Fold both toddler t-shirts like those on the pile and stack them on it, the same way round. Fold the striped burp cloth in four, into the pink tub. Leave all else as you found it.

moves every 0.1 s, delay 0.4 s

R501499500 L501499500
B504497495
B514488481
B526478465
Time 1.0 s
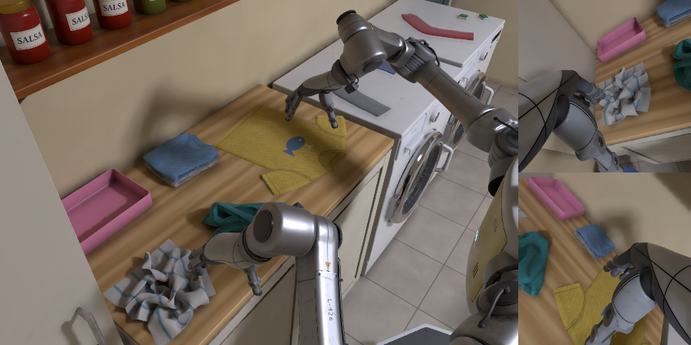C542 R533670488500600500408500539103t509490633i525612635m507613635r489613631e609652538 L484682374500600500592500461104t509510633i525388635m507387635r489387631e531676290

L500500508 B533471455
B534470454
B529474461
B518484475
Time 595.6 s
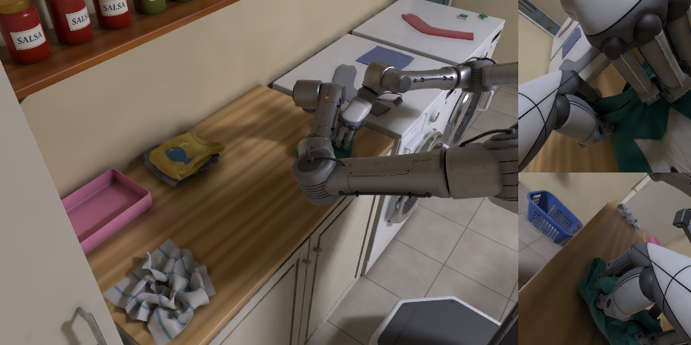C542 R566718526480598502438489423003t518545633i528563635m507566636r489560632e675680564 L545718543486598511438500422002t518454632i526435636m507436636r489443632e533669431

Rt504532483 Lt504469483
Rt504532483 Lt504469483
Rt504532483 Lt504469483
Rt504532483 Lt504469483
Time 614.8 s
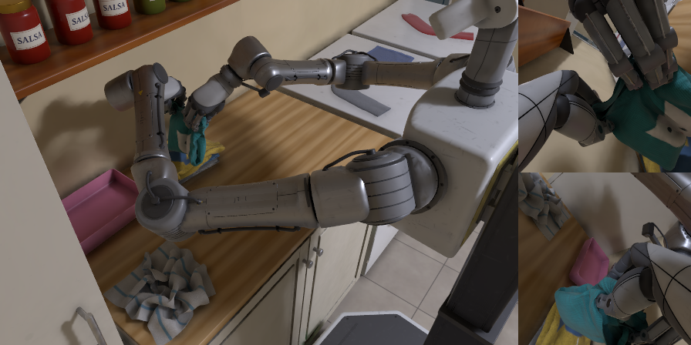C542 R458675490462590522431489428003t518545633i520564635m507563635r489558632e567659534 L438674508492588546434529431000t518452632i520435636m507437635r489444632e458653391

R490499501501500501500t504533482 L490500501t504470483
R490499500t504533482 L490499501501500501500t504470483
R490500500500500502500t504533482 L490500500t504470483
R490500500t504533482 L490500500t504470483
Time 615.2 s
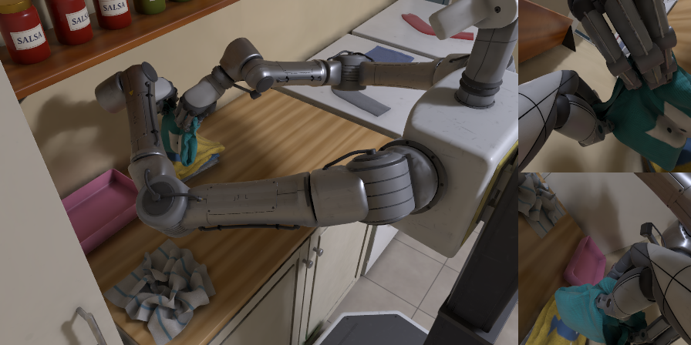C542 R452675490461589522431488429003t518545633i520564635m507563635r489558632e564659531 L432675508491588546434530431000t518452632i520435636m507437635r489444632e458653393

R491500501t504533482 L490500501t504470483
R491500501t504533482 L491500501t504470483
R491500501501500502500t504533482 L491500501501499501500t504470483
R491500501t504533482 L490500501t504470483
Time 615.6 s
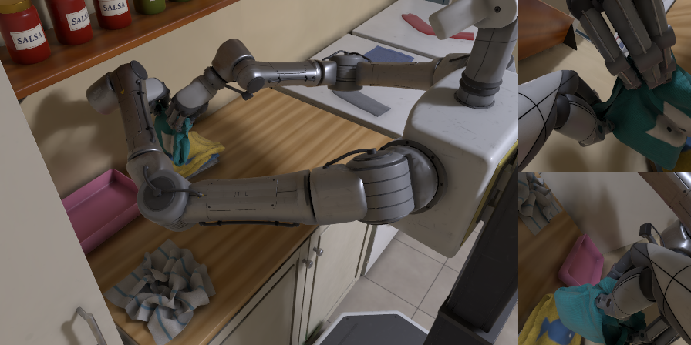C542 R446675490460589523431487428003t518545633i520564635m507563635r489558632e561657528 L427676508491588547434530431000t518452632i520435636m507437635r489444632e458652396

R492500501t504533482 L491500501t504470483
R492500501500501501500t504533482 L492500502t504470483
R492500501500501502500t504533482 L492500502t504470483
R494500502t504533482 L494499501t504470483
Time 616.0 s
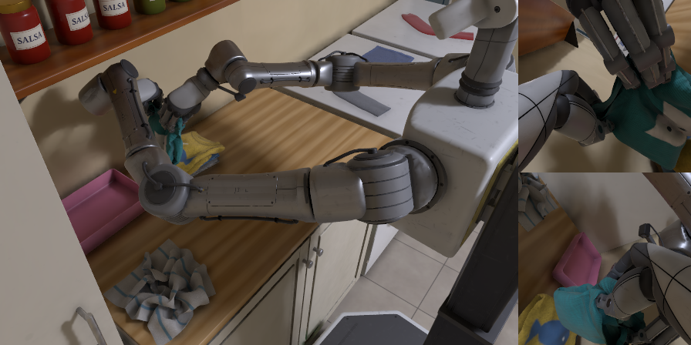C542 R441676491459588523432487428003t518545633i520564635m507563635r489558632e558656526 L422676509490587548434530431000t518452632i520435636m507437635r489444632e458651399

Rt504533482 L498499500t504470483
Rt504533482 Lt504470483
Rt504533482 Lt504470483
Rt504533482 Lt504470483
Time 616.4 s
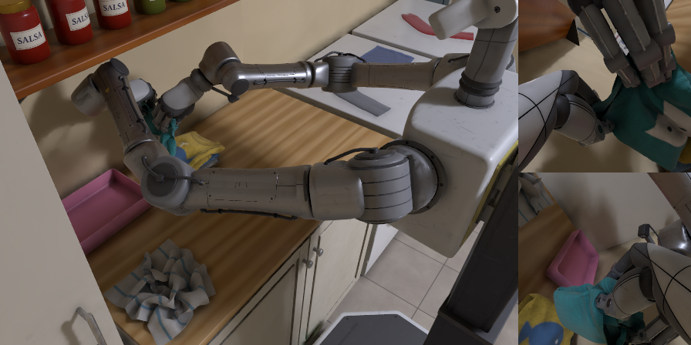C542 R437677491458588524431486429003t518545633i520564635m507563635r489558632e556655523 L417677510490587548434531431000t518452632i520435636m507437635r489444632e459649403

Rt504533482 L502499500501500500500t504470483
Rt504533482 Lt504470483
Rt504533482 Lt504470483
Rt504533482 Lt504470483
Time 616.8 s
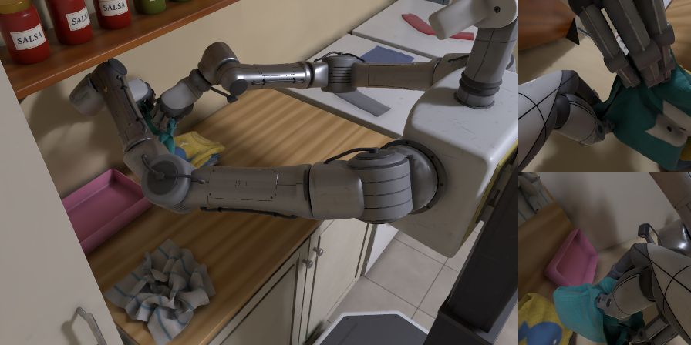C542 R437677491458587524431486429003t518545633i520564635m507563635r489558632e556655523 L417677510490587548434530431000t518452632i520435636m507437635r489444632e459649404

Rt504533482 Lt504470483
Rt504533482 Lt504470483
Rt504533482 Lt504470483
Rt504533482 Lt504470483
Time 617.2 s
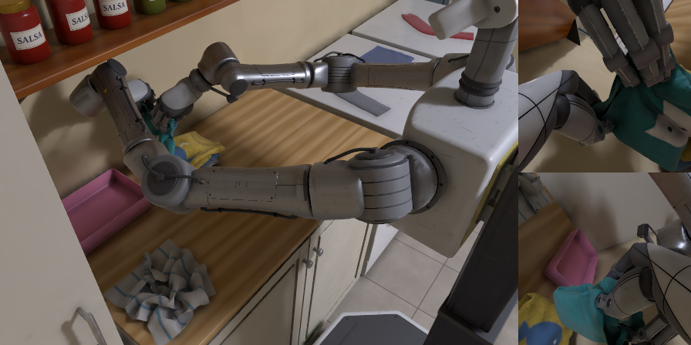C542 R436677491458587524431486429003t518545633i520564635m507563635r489558632e556655523 L416677510490587549434531431000t518452632i520435636m507437635r489444632e459649404

Rt504533482 Lt504470483
Rt504533482 Lt504470483
Rt504533482 Lt504470483
Rt504533482 Lt504470483
Rt504533482 Lt504470483
R502500500t504533482 L502500500t504470483
R502502500499500500500t504533482 L503502500499500501500t504470483
R502504500498500499500t504533482 L503504501t504470483
R502505501t504533482 L503504501499500500500t504470483
R503505502499500499500t504533482 L503504501499500500500t504470483
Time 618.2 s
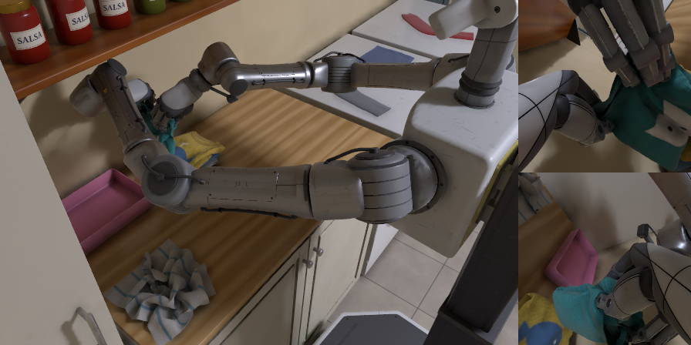C542 R437677491458587524431486429003t518545633i520564635m507563635r489558632e556655523 L416677510490587549434531431000t518452632i520435636m507437635r489444632e459649404

R503504502499500499500t504533482 L504504502498500501500t504470483
R504504502499500499500t504533482 L504504502t504470483
R504504502499500499500t504533482 L504504502499500501500t504470483
R504504502499500499500t504533482 L504504502499500501500t504470483
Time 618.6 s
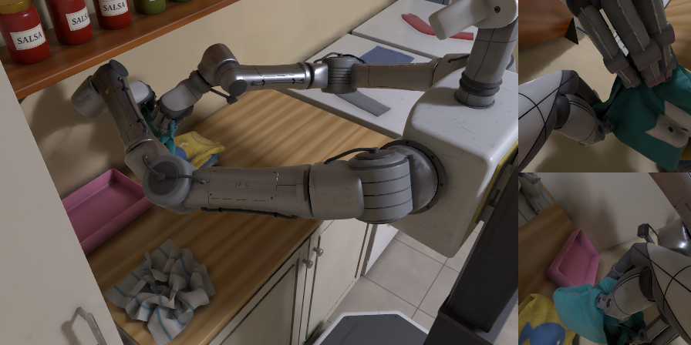C542 R437679491459588522431486429003t518545633i520564635m507563635r489558632e556656523 L417679510490587548434530431000t518452632i520435636m507437635r489444632e459650405

R504503503499500498500t504533482 L505504503498500501500t504470483
R505503504499499498500t504533482 L506503504497500501500t504470483
R507503505499499499500t504533482 L507503505497500502500t504470483e501494510
R508503506499500499500t504533482 L508503507498501502500t504470483
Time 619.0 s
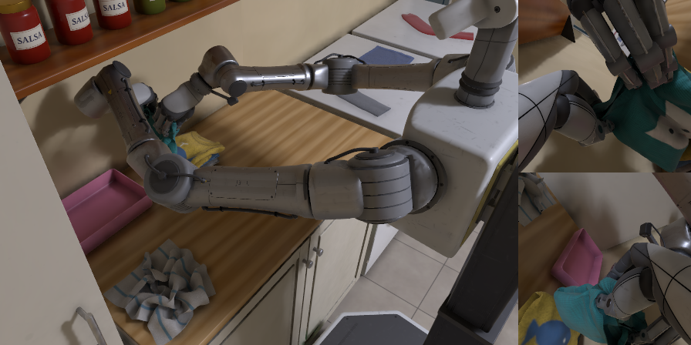C542 R437681492460589521431486429003t518545633i520564635m507563635r489558632e556657523 L417681511489588546434528431000t518452632i520435636m507437635r489444632e460650406

R508503507499500499500t504533482 L509502507498501502500t504470483
R509503507498500498500t504533482 L509503507497500501500t504470483
R509504507t504533482 L509504507497500501500t504470483
R509504508499500498500t504533482 L509504508497500502500t504470483
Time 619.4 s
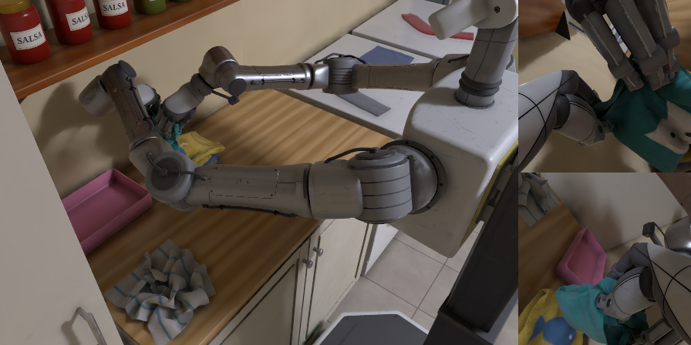C542 R439683494462591519432487428003t518545633i520564635m507563635r489558632e557657524 L419684513488590543433524430000t518452632i520435636m507437635r489444632e460650407

R509504508t504533482 L509503508498500502500t504470483
R508504507499500499500t504533482 L509504507498500502500t504470483
R508505506499500498500t504533482 L509505507497500501500t504470483
R508505506499500498500t504533482 L509505507497500501500t504470483
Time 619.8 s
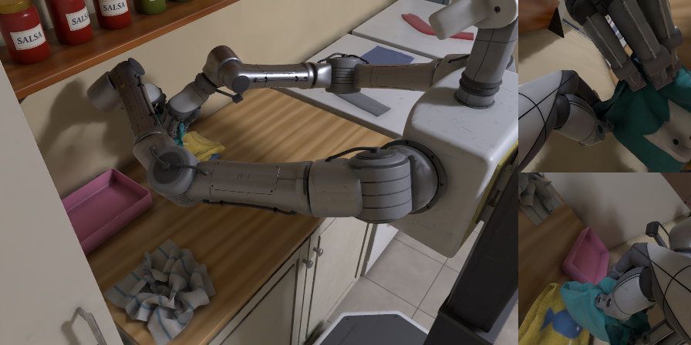C542 R442685497464592518431487428003t518545633i520564635m507563635r489558632e559658526 L422686516487591539432521429000t518452632i520435636m507437635r489444632e461649410

R508506507499500499500t504533482 L508505507497500501500t504469483
R508506507499500499500t504533482 L509506507497500501500t504469483
R508507507499500498500t504533482 L509507507497500501500t504469483
R508507507499500498500t504533482 L508507507497500502500t504469483
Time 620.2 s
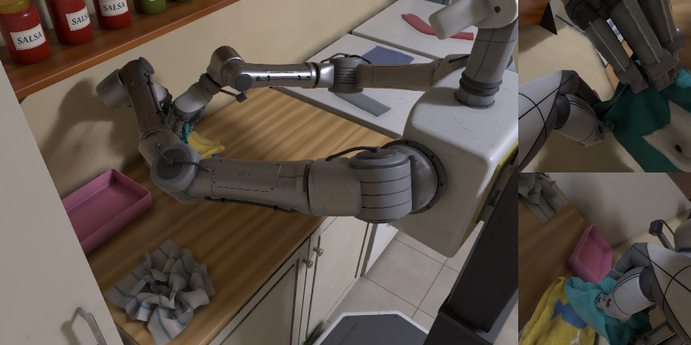C542 R445688500467593516431488428003t518545633i520564635m507563635r489558632e562659528 L425688519485592536432517429000t518453632i520435636m507437635r489444632e462649413

R508507506499500498500t504533482 L508507506497500502500t504469483
R507507506499500499500t504533482 L508507506497500501500t504469483
R507507506499500499500t504533482 L507506506497500501500t504469483
R507507505499500498500t504533482 L507506505497501501500t504469483
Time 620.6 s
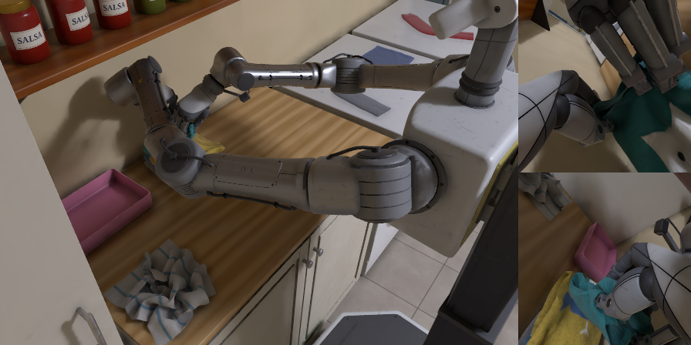C542 R447691503469594515431489428003t518545633i520564635m507563635r489558631e564660530 L427691522484594531432513428000t518453632i520435636m507437635r489444632e463650417

R506508505t504533482 L507507505498500501500t504469483
R506508504499500499500t504533482 L507508504498500501500t504469483
R506507504499500499500t504533482 L507508504498500501500t504469483
R505507504499500499500t504533482 L506507504498500501500t504469483
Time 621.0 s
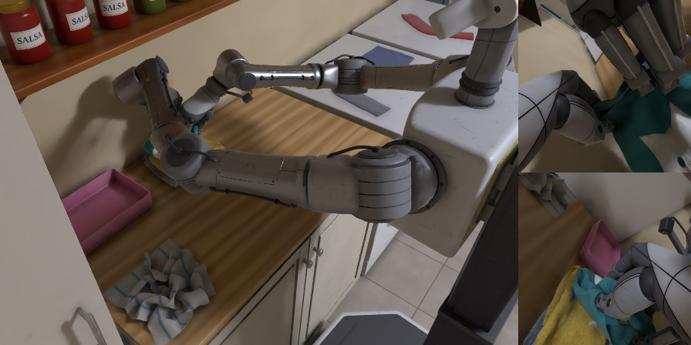C542 R450695506471595514431489428003t518545633i520564635m507563635r489558631e566662531 L430695525483595527431508428000t518453632i520435636m507437635r489444632e465650421

R505507504499500499500t504533482 L505506503498500501500t504469483
R505507503499500498500t504533482 L505507503498500501500t504469483
R504508503t504533482 L506507503498500501500t504469483
R504508502500500499500t504533482 L506507503498500501500t504469483
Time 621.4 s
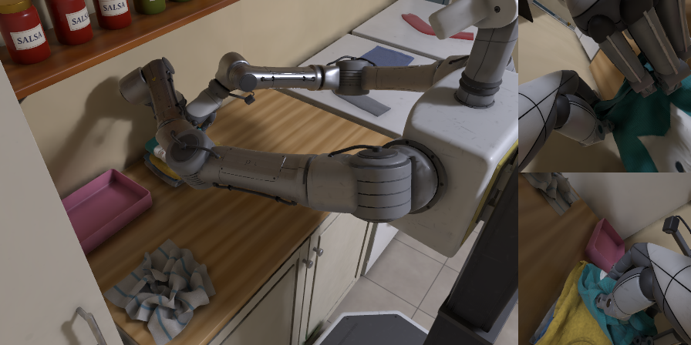C542 R452699508473596512431490428003t518545633i520564635m507563635r489558631e567663532 L432699527482595524431505428000t518453632i520435636m507437635r489444632e467650425

R504508502500500499500t504533482 L505507502498500501500t504469483
R504506502t504533482 L504506501t504469483
Rt504533482 L503502500t504469483
Rt504533482 Lt504469483
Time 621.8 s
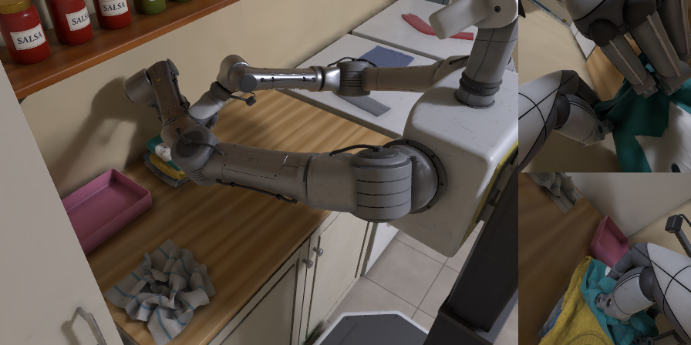C542 R453703510475596511431491428003t518545633i520564635m507563635r489558631e568664532 L433703529481596521431502428000t518453632i520435636m507437635r489444632e469651428

Rt504533482 Lt504469483
Rt504533482 Lt504469483
Rt504533482 Lt504469483
Rt504533482 Lt504469483
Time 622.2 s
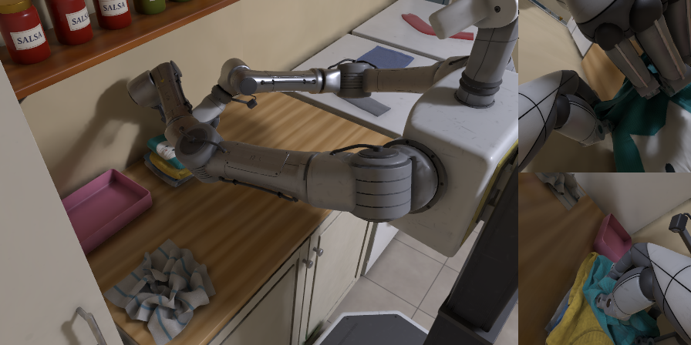C542 R454706511476597511431491428003t518545633i520564635m507563635r489558631e569665532 L434706530480596519431501428000t518453632i520435636m507437635r489444632e471651430

Rt504533482 L503498498t504469483
Rt504533482 Lt504469483
Rt504533482 Lt504469483
Rt504533482 Lt504469483
Rt504533482 Lt504469483
Rt504533482 Lt504469483
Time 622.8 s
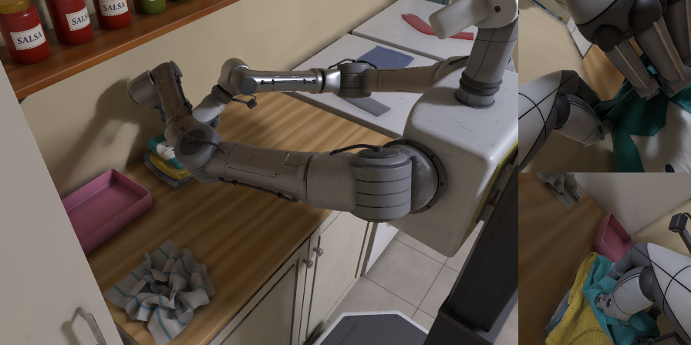C542 R454705511476597511431491428003t518545633i520564635m507563635r489558631e569665532 L434705530480596519431500428000t518453632i520435636m507437635r489444632e471651430

Rt504533482 Lt504469483
R502500500499500500500t504533482 L502500499499500501500t504469483
R502503500498500501500t504533482 L502503499t504469483
R502505501497500502500t504533482 L503505500499500501500t504469483
R502506501497500502500t504533482 L503505500t504469483
R502506501497500502500t504533482 L503505500498500501500t504469483
R502506500497500502500t504533482 L503505499t504469483
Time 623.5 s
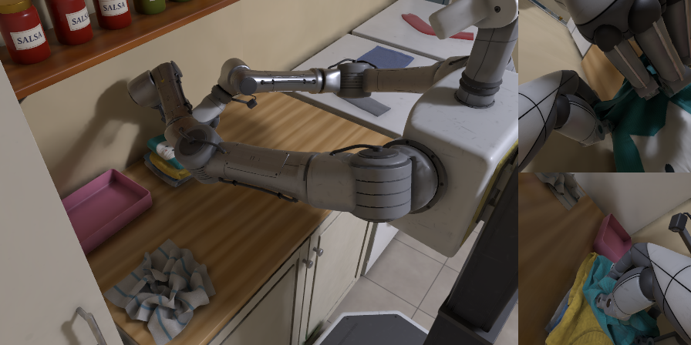C542 R454705511476597510431491428003t518545633i520564635m507563635r489558631e569665532 L434706530480596519431500428000t518453632i520435636m507437635r489444632e471651430

R502505500498500502500t504533482 L503505499499500501500t504469483
R502505500498500502500t504533482 L502506499499500501500t504469483
R502506500497500502500t504533482 L502506499498500501500t504469483
R503506500497501502500t504533482 L502506499t504469483
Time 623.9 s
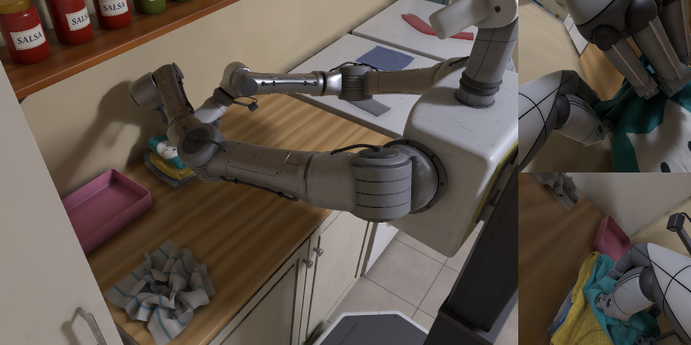C542 R454708511474596506432486428003t518545633i520564635m507563635r489558631e570668532 L434708530479596517431498428000t518453632i520435636m507437635r489444632e472651432

R503505500498500502500t503530485i502478491m499489495 L503504500499500501500t503473485i501524490m499511495r500499500
R503503501t501516493i503485494m500494497r500503500 L504502500t501487494i502516494m499506497r500496500
R503502501500500501500t499498500i503496498m500500499r500507500 L505501500499500502500t499504501i503506498m500500499r500493500
R503501501t498490502i502503500m500503500r500509500 L505501500t498513502i504498500m500496500r500491500
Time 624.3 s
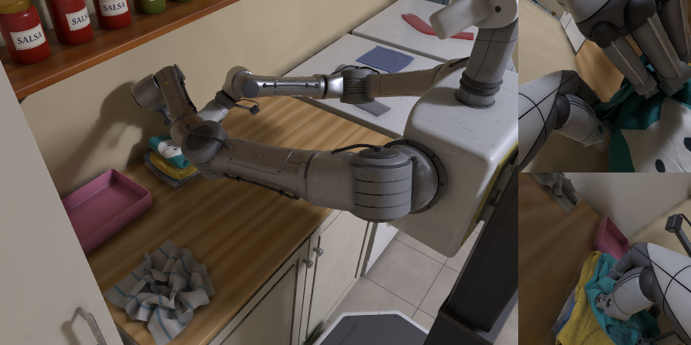C542 R454711511471596503432481429003t518545633i520564635m507563635r489558631e572671531 L434711531478596515431496428000t518453632i520435636m507437635r489444632e474652435

R503501502i501502500m500501500r500505500 L505500500499500502500i503500500m500498500r500495500
R503501502500500501500t498490501i501506501m500505501r500505500 L504500499t498513501i503495500m500495500r500494500
R503500501t499494500i501503500m500503500r500502500 L504500499500500502500t499508501i502498500m500498500r500498500
R503500501500501501500t499494500i501506500m500506500r500505500 L504500499500500502500t498509501i501494500m500496500r500495500
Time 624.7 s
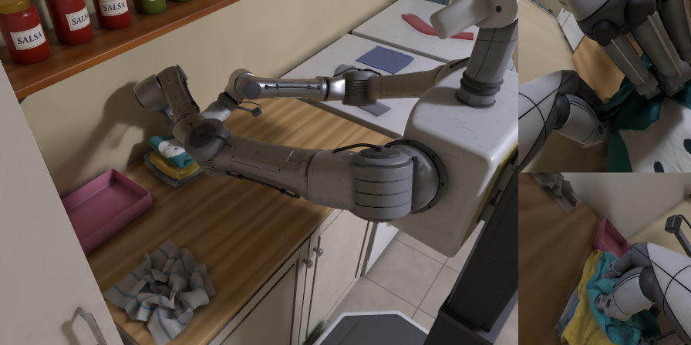C542 R455712512469595501433479429005t517543633i524563635m507564635r489561631e573672532 L435712531477596514431494428002t518454632i522435636m506437636r489440631e475652436

R503500501t500500499i501503500m500503500r500502500 L504499499r500497500
R503500501500500501500t500498499i501506500m500506500r500504500 L504499500499500501500t499508500i500492500m500495500r500495500
R503500501t500498500 L504500500499500502500t499505500i500495500m500497500r500497500
R503501501500500501500t499495500i500507500m500507500r500505500 L504500500t499506500i500493500m500496500r500495500
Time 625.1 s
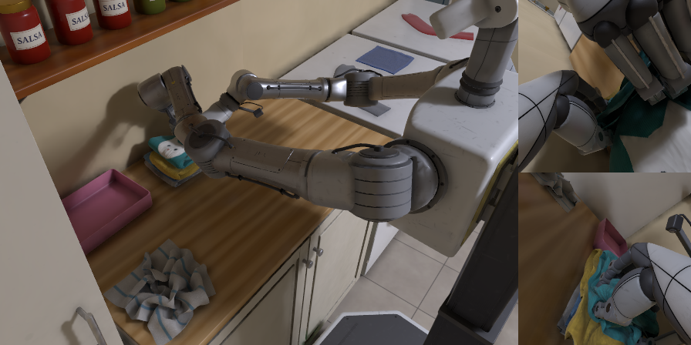C542 R456713513468595501433478429020t515532635i525568635m506568635r489568631e575673532 L436713532474596513431491428019t515468634i526433635m506432635r489432631e475653435

R503500501 L504500500500500502500t499503500m500497500r500497500
R503500501500500501500t499496500i499506500m500507500r500504500 L504499500t499504499i499493500m500496500r500496500
R503500501t499496500i499505500r500503500 L504499500499500501500t499504499i499494500m500496500r500497500
R503501501500500501500t499496500i500506500m500506500r500504500 L504500500499500502500t499504499i499494500m500496500r500496500
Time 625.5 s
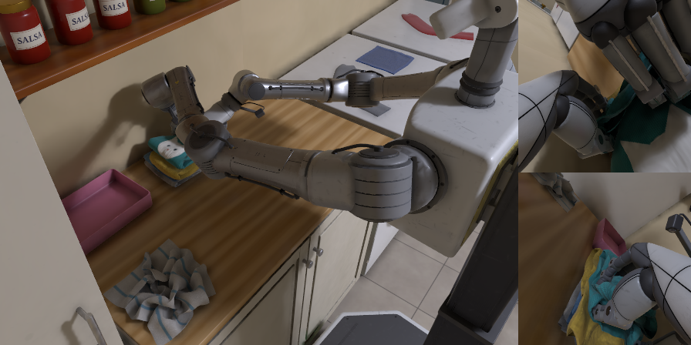C542 R457713513466594501433477430027t515530634i526573635m506573635r489573631e576674533 L437713533472595512431489428032t514475634i526426635m506428635r489427631e475653435

R503500501t499495500i500506500m500505501r500504500 L504500500t499505500i500494500m500496500r500496500e503497505
R503500501t499495500m500505501 L504500499500500501500m500497500r500496500e502496505
R502500500500501501500t499493501i500505501m500505501r500504500 L503500499500500502500t499505500i500495500m500496500r500496500
R502501500t499494500 L504500500t499503500
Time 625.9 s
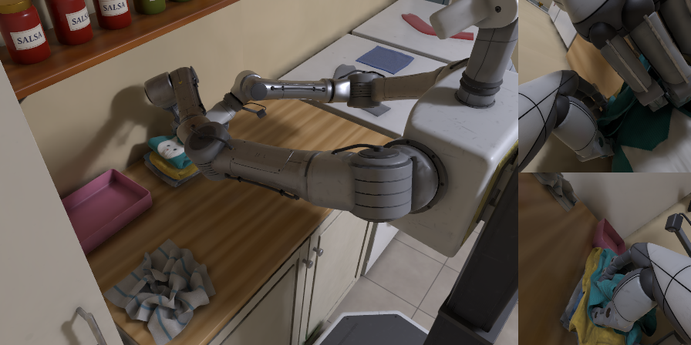C542 R458713514465594501433476430038t514525634i525580635m507580635r489578631e578675533 L437713533471595511431487428042t514479634i525420635m506423635r489423632e475653435

R503501501500500501500t499493500i500505500m500504500r500504500 L504500500499500501500t499504500i500495500m500496500r500496500
R503501502t499493500i500503500 L504501500499500502500
L503500500i500498501
R502501500t499494500m499500500 Lt500499501i500499501m500501500r500501500
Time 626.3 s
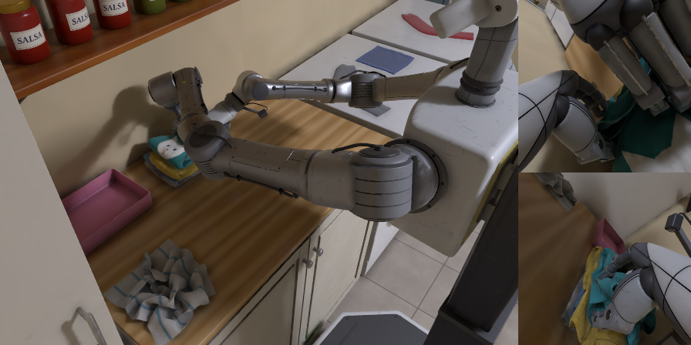C542 R458713515464593501433475430049t514520634i525585635m507586635r489582631e579676534 L438714534468594511432485428051t513484634i525414635m506419635r489418632e474653435

Rt500502500i500499500r500498500 Lt501492500i500503500m500503499r500504500
Rt501509499i500495499m500497499 Lt501486499i500507499m500504499r500505500
Rt501515498i500492499m501496499 Lt501482497i500510499m500505499
Rt501515498i500492500m501495500r500499500 Lt501487498m500504499r500503500
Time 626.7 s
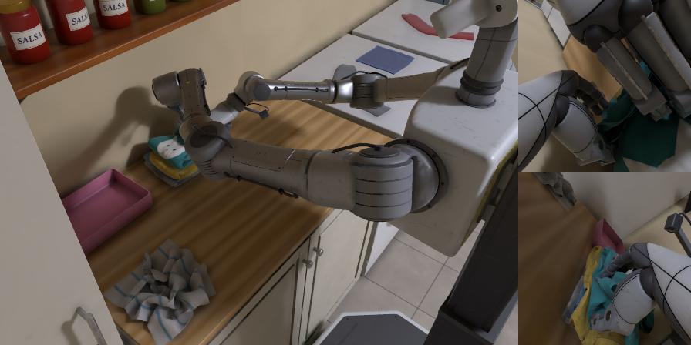C542 R459713515463593501433474430056t513517634i525589636m507589635r489586631e580676534 L439714534466594510432483429058t512487634i524411635m507415636r489414632e475653435

Rt500510499i500493500m500495500r500497500 Lt500493499i500506500m500504500r500504500
Rt499503500m500496500r500495500 Lt499498500m500504500r500505500
Ri500496500m500496500r500494500 Lt499499500i500503500r500505500
R501499500t499499501r500495500 Lt499501500i500502500r500504500
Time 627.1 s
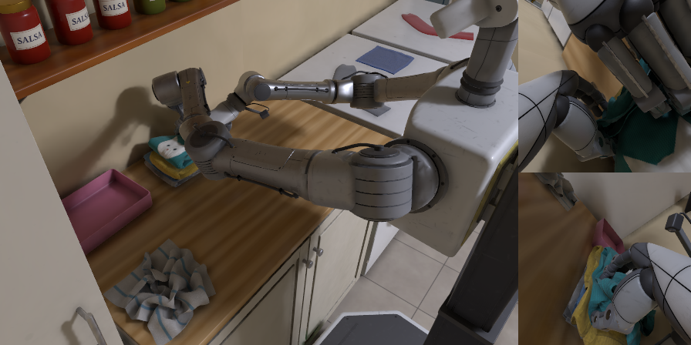C542 R459714516463593501433474430046t514524633i525585635m506587635r489584631e580676534 L439714534466594510432483429042t514476633i524416635m506419635r489419632e475653435

Rt499498501i500498500r500496500 Lt499501501m500501501r500503500
Rm500498500r500497500 Lt499501501
Rm500498500r500497500
Lm500501500r500502500
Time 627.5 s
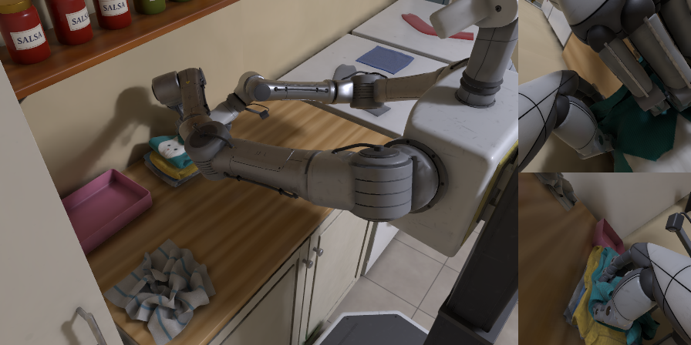C542 R459714515463593501433474430032t516532633i525580635m507582635r489580631e580676534 L439714534466594510432483429033t515471633i524421635m506424634r489424632e475653435

Rt499498500 Lt500501500
Lm500501500
Ri500499500
hold
Rt500498500 Lt500501500
hold
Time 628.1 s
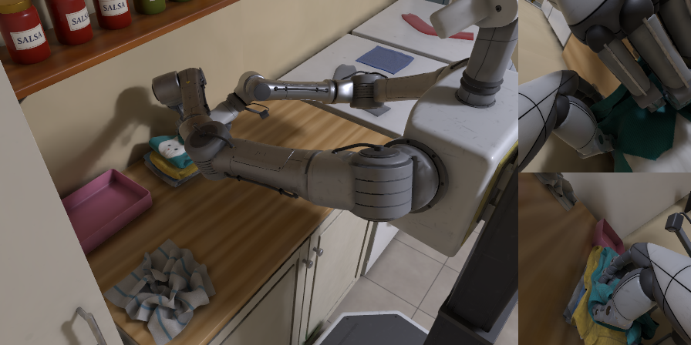C542 R459714515463593500433474430033t515530634i525579635m507580635r489575632e580676534 L439714534466594510432483429033t515473634i524421635m506425635r489428632e475653435

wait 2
Rt500499501
hold
R501499499502500499500 L501498498501500499500
R502496498505500497500 L501495498505500497500
R502493497508500495500 L501493497508500495500
R502492495509501493500 L501493496509500494500
R501491495509500493500r500499500 L501492497509500494500
R502492496508500493500 L502493498509500493500
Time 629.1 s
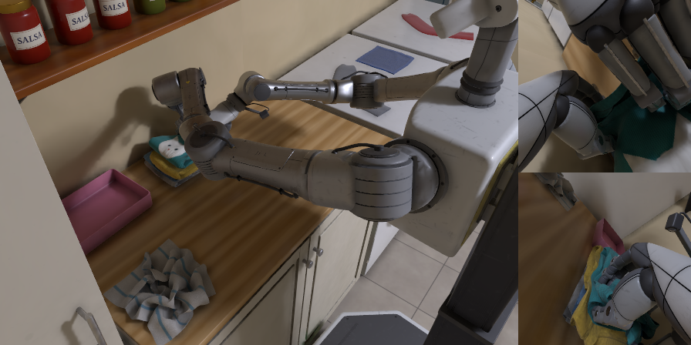C542 R459714515464593501433475430035t515528634i525579635m507580635r489575632e580676534 L439714534467594510432484428034t515474634i524422635m506426635r489429631e474653435

R502493497508500494500 L502493498509500494500
R501494497508500494500m500499500 L501494497509500494500
R501494497508500494500 L502494498508500494500
R502494499506500495500 L503495499507500495500
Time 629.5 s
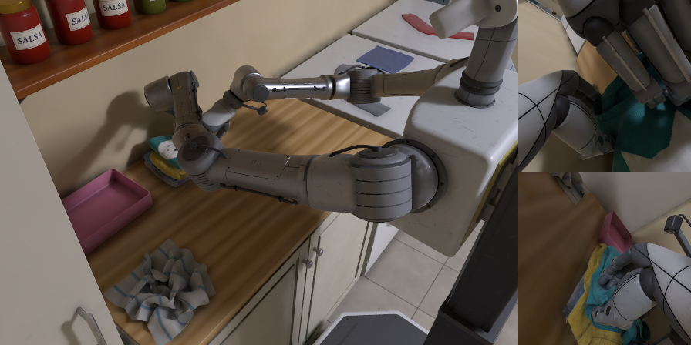C542 R460711515472595513431490428035t515527634i525579635m507579635r489574632e576671535 L439711534474594522431498427034t515474634i524422635m506426635r489429631e471656429

R504495501504500496500t500501500 L504494501506500497500
R506495503504500497500 L506494502505500497500
R507494505505500497500 L507494504505500497500
R507495505504500497500r500499500 L507495505505500497500
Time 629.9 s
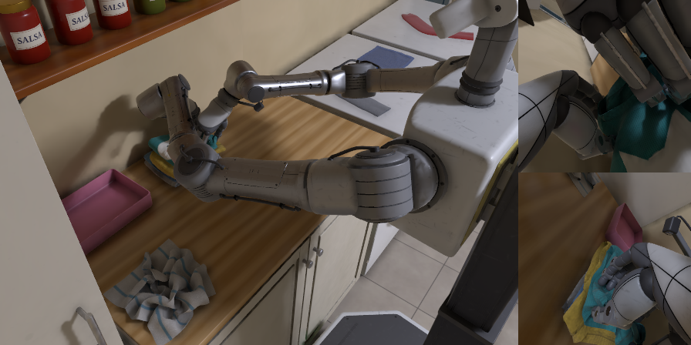C542 R460709514481595525431505428035t515527634i525578635m507579635r489574632e572666534 L440709534483593534432514428034t515474634i524422635m506426635r489429631e470660424

R507497505504500497500 L507496505505500497500t499504500i501498500m500494500r500491500
R507497506504500497500 L507497504505500497500t499508500i501495500m500491500r500488500
R507498506504500497500 L508498505504500497500t498509500i500493500m500490500r500488500
R507499505503500498500t499496500i500499500m500499500r500505500 L508498505503499498500r500493500
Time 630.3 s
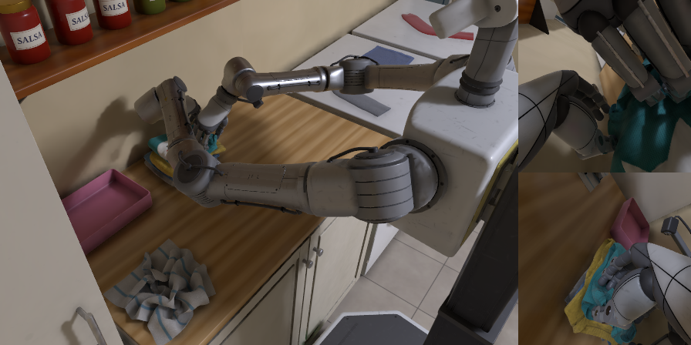C542 R462707516486594531431513429034t515528634i525578635m507578635r489574632e570663534 L441707536487590541433523430034t515474634i524422635m506426635r489429631e470662422

R507500505502500498500t499493500i500502500m500502500r500508500 L508499506502500498500
R507501506501500498500t498490500i500506500m500506500r500511500 L508500506502500498500
R507501507501500498500t499491499i500507500m500507500r500509500 L508500506
R508501506502500498500t499494500 L508501505502500499500
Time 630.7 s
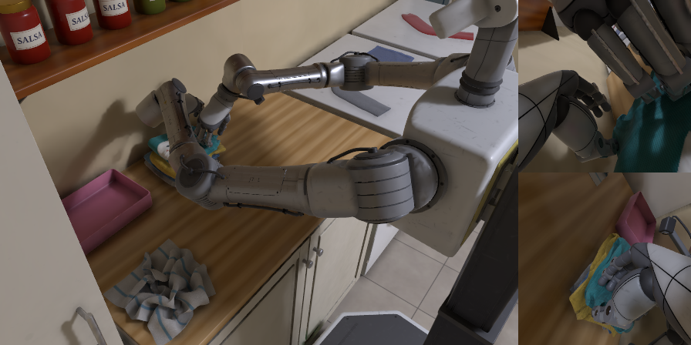C542 R464706519490593537432520429034t515528634i525578635m507578635r489573632e570661536 L444706538492588547434531431047t513481634i525417635m506417635r489417632e471664422

R507500505 L507500505502500499500
R507500505502500499500 L506500503502500498500
R506500504 L506498502
R506498502500501500500 L506498502
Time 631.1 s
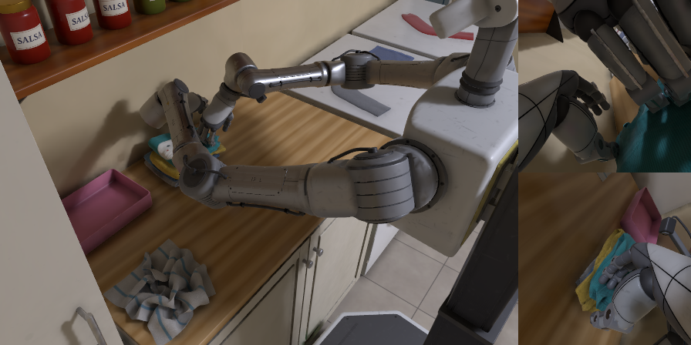C542 R467707521492592539433524430048t513519634i525583635m507583635r489584632e571660537 L447706541494587550435534432053t513484634i525415635m506414635r489414632e473665424

R507496501499502501500 L506496501499500500500
R508494501498502502500 L506494500
R509492500498502502500 L506491500499500501500
R509491499498502501500 L505490500
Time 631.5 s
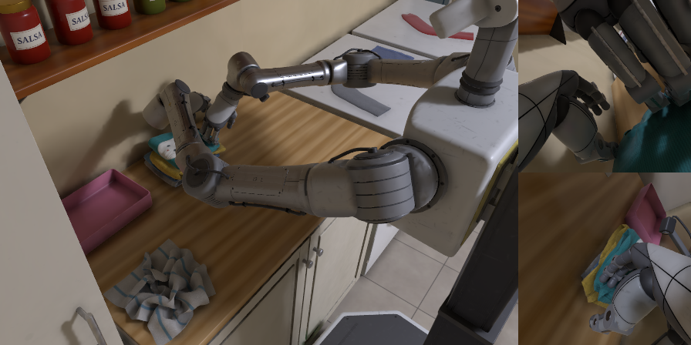C542 R470707524494591541433527431053t513516634i525585635m507585635r489586632e573660538 L449707543496585552436538433053t513484634i525415635m506414635r489414632e474666425

R509489498498502501500 L505488499
R510488497499502502500 L505487499499500500500e497492503
R510486496499502502500e507496507 L505485499e496490502
R511485496498502502500 L505484498
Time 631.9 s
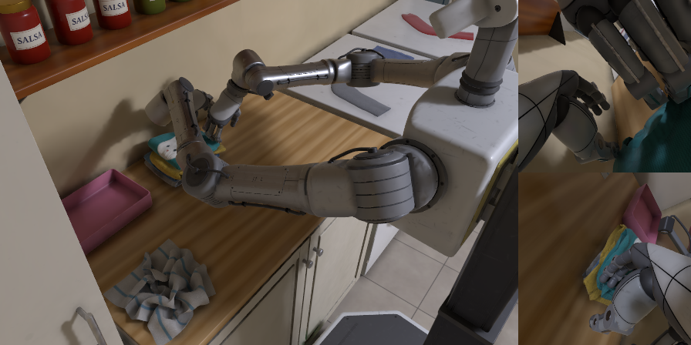C542 R472705524493592539431524432053t513516634i525585635m507585635r489586632e576661540 L451705544496586551436536432053t513484634i525415635m506414635r489414632e473666425

R511483495498502501500 L505484497499500501500
R511483494498502501500 L505483497
R508485495 L505485498
R505493497 L503491498
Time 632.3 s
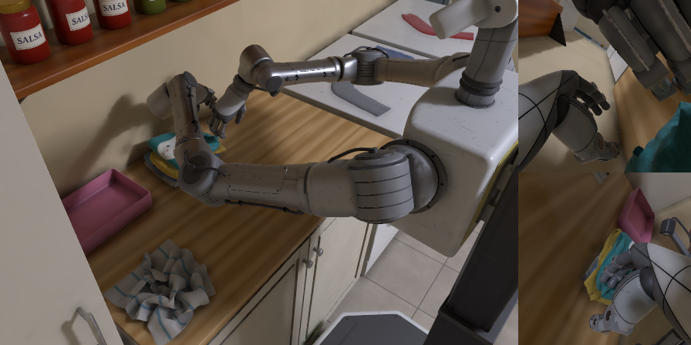C542 R476700523492592537428520434053t513516634i525585635m507585635r489586632e580660543 L452700544495587550436535432053t513484634i525415635m506414635r489414632e472663424

L501497499
hold
hold
hold
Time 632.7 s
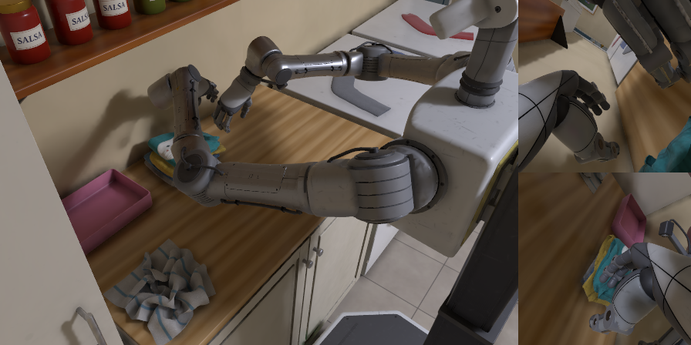C542 R480694521491593535426517435053t513516634i525585635m507585635r489586632e583659546 L454693544494587549435534432053t513484634i525415635m506414635r489414632e470661422

hold
R501498498
hold
hold
